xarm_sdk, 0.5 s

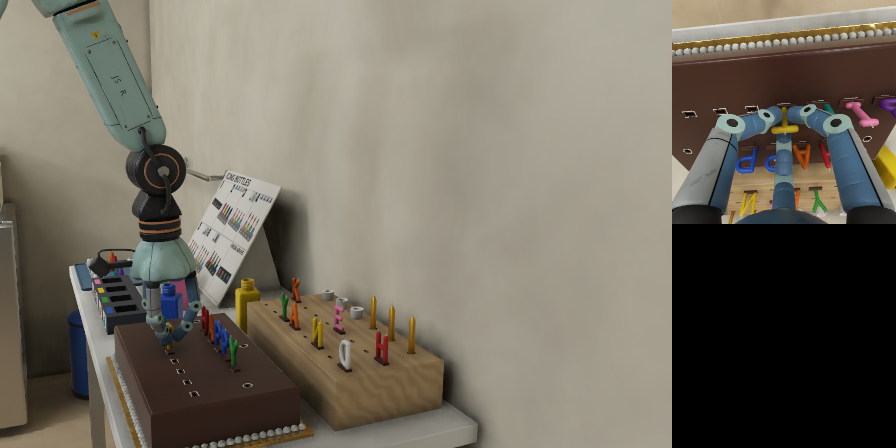R 346 28 97, 5 1 -100, 56 82 4, 6, tips 0 -11 146, 10 6 146, -10 5 147. Base. Camera 175 -924 433, 42 89 -17, 91 -42 2
arm.set_servo_cartesian([346.3, 28.0, 96.7, 177.8, 2.0, 145.5])
arm.set_gripper_position(38)
arm.move_thumb(0.0, -10.6, 146.4)
arm.move_index(10.2, 6.2, 146.0)
arm.move_middle(-9.5, 5.4, 146.8)
base.move(0.0, 0.0, 0.0)

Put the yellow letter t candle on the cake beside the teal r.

arm.set_servo_cartesian([346.2, 28.0, 95.8, 177.8, 2.0, 145.5])
arm.set_gripper_position(144)
arm.move_thumb(0.0, -21.8, 146.6)
arm.move_index(20.2, 11.5, 146.2)
arm.move_middle(-19.2, 10.8, 146.9)
base.move(0.0, -0.1, 0.0)
